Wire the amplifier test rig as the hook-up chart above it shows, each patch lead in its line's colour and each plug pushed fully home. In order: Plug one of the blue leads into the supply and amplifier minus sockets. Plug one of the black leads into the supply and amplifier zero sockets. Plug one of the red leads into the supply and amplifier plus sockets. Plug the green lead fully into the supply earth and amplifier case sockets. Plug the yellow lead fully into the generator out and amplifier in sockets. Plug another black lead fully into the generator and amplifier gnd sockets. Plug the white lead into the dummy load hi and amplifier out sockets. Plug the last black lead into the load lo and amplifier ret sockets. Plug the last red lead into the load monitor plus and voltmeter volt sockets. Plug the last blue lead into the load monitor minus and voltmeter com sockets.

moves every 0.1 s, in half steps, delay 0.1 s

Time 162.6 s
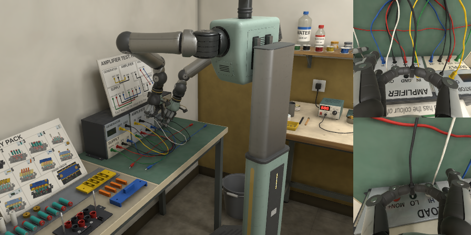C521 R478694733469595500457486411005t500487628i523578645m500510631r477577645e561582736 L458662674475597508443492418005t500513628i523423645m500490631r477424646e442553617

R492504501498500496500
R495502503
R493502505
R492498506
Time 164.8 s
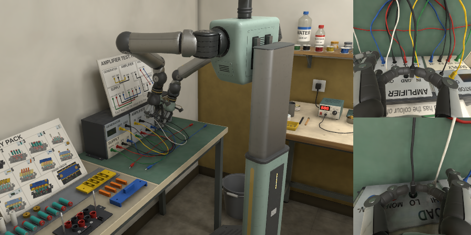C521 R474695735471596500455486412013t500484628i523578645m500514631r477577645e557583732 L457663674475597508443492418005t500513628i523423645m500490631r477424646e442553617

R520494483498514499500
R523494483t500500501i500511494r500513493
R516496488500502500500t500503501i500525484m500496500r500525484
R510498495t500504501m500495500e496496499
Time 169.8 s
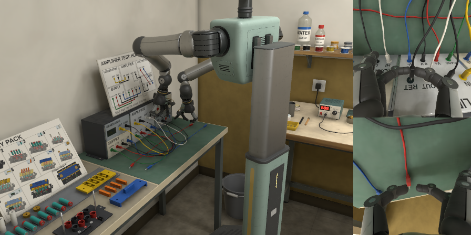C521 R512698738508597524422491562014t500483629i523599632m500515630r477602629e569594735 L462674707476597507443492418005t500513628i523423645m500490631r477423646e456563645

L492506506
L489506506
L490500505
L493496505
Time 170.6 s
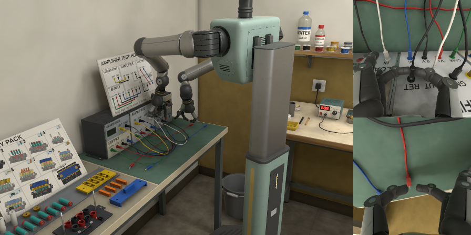C521 R512697738508597524422491562014t500483629i523599632m500515630r477602629e569594735 L459675709476597507442492419005t500513628i523422645m500490631r477422645e457564646

Lt500485490m500525480
Lt500483488m500528477
hold
L497498500500500500500t500492495m500515491
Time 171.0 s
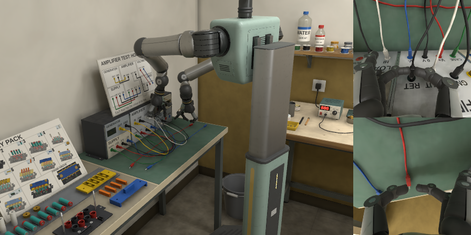C521 R512697738508597524422491562014t500483629i523599632m500515630r477602629e569594735 L458675709476597507443492419005t500512628i523422645m500490631r477422645e457564646

Lt500501500m500501500
Lm500499500
Lt500501500
L498498499t500501500
Lt500502500m500499500
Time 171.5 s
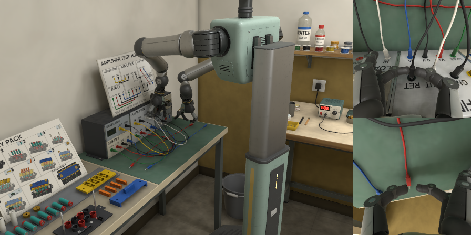C521 R512697738508597524422491562014t500483629i523599632m500515630r477602629e569594735 L458675709476597507442492419008t500514628i523422645m500488631r477422645e457564646

L503498497t500503500m500498500
Lt500503500m500498499
L508498494500494500500t500503500
L516496490500488500500
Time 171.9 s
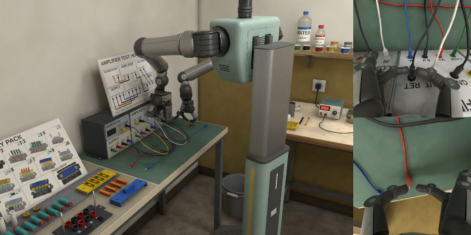C521 R512698738508597524422491562014t500483629i523599632m500515630r477602629e569594735 L458675709476597507443492418012t500516628i523422645m500486631r477422645e457564646

L522496487500488500500t500501500m500501500
L523496486t500499501i500484490m500500501r500483490
L518498489t500495501i500475484m500504500r500475484
L510498495m500505500
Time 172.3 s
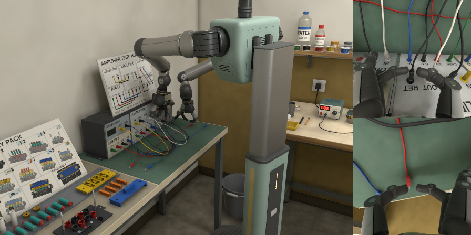C521 R512697738508597524422491562014t500483629i523599632m500515630r477602629e569594735 L462675707475597505448492415013t500517629i523415642m500486631r477415642e457564646

Lt500495500m500505500
L501498498t500496500m500505500
L498498499t500496500m500505500
L497498500t500496500m500505500
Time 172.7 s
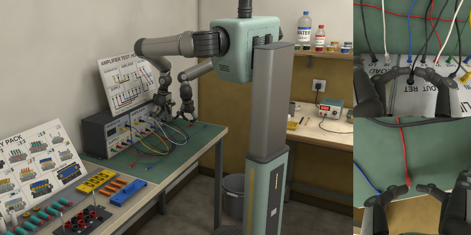C521 R512698738508597524422491562014t500483629i523599632m500515630r477602629e569594735 L463675707475597505448492415002t500512629i523398629m500492631r477399631e457565646

L495498503t500496500
L492496506t500496500m500506500
L488494508t500495499
L482494511t500499499m500502499
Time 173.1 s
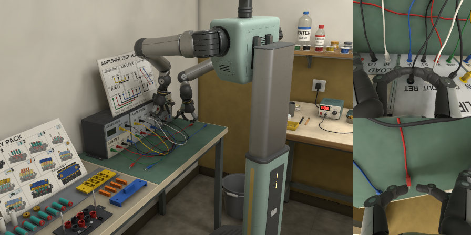C521 R512697738508597524422491562014t500483629i523599632m500515630r477602629e569594735 L462675707476597505448492415000t500509630i523398629m500495632r477399630e457565646

L478494513t500495496i500502502m500507495r500500499
R500500500 L475494513t500492495i500506505m500511493r500503502
L474494515t500491494m500514491r500506505
Li500506505r500506505
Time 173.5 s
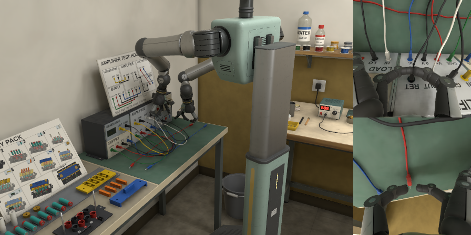C521 R512697738508597524422491562014t500483629i523599632m500515630r477602629e569594735 L461674708476597505448491415000t500509630i523401632m500495631r477403634e458565647

Li500506505r500505504
L481494507i500506505m500513492r500504503
Li500506504
L490488502t500493495i500503502m500511493r500501500
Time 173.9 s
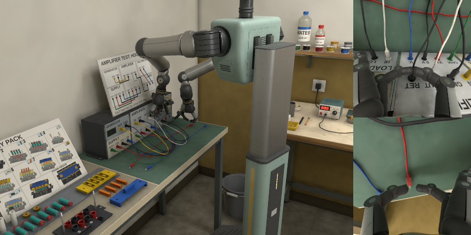C521 R512697738508597524422491562014t500483629i523599632m500515630r477602629e569594735 L460674709476597505448491415000t500509630i523407637m500495631r477409639e458565647

L504480493t500499497i500496496m500502496r500496497e497482500
L524468473502488501500t500506499i500491493m500493499r500488491
L545456449503472503500t500508499i500490492m500490498r500487489
L545460420504460501500i500491493m500490501r500490492
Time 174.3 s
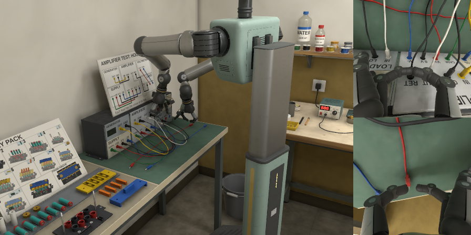C521 R511698739509597524422491562014t500483629i523599632m500515630r477602629e569594735 L465669703474597504457492410004t500512628i523403633m500491630r477404635e456561645

L523468398504452501500r500493494e472474462
L493482386504448501500r500496496e467472450
L466496386504446501500r500497497e461488432
L452504387504446501500e460502418
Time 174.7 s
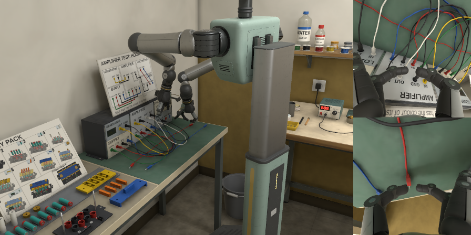C521 R512697738508597524422491562014t500483629i523599632m500515630r477602629e569595735 L466664683473596499488496401013t500516628i523397629m500485631r477399630e448557632

L448506386503446503500e461504411
L451506386503448503500e466506405
L453504390506450502500e473500400
L454504388506448502500
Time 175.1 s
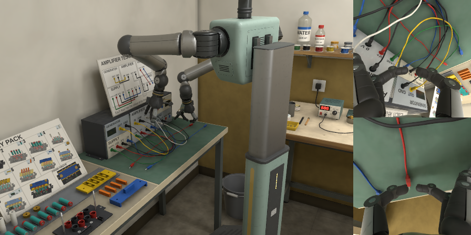C521 R511697738509597524422491562014t500483629i523599632m500515630r477602629e569594735 L455666658474596492528499404014t500517629i523397629m500485631r477398629e441557611

L452504387503448503500
L452506387503448503500
L453508390506448502500
L456522395506448502500
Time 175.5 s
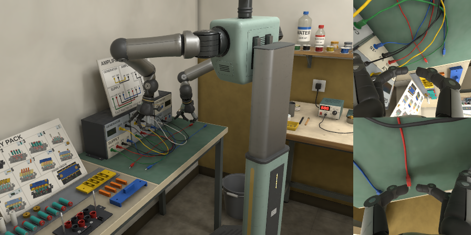C521 R512698738509597524422491562014t500483629i523599632m500515630r477602629e569595735 L445668634477596485563504423014t500517629i523397629m500485631r477397629e440558584

L459544406503448503500
L468568427503450503500
L481584455505454504500
L491584477505464504500e506552502
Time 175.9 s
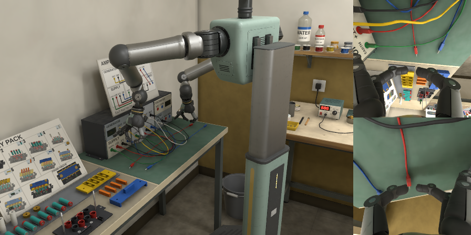C521 R512697738508597524422491562014t500483629i523599632m500515630r477602629e569595735 L436680615482597481588507453014t500517629i523397629m500485631r477397629e442564574

L498572490503476503500
L501558493502486501500
L501540498
L503522497
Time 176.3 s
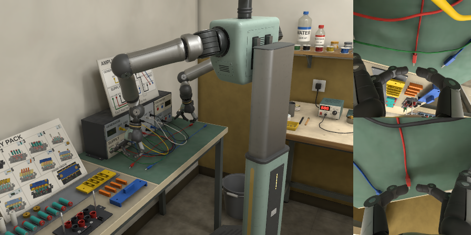C521 R512698738508597524422491562014t500483629i523599632m500515630r477602629e569595735 L435695613485597479594508468014t500517629i523397629m500485631r477397629e443572577

L503508500
L503500500
hold
hold
hold
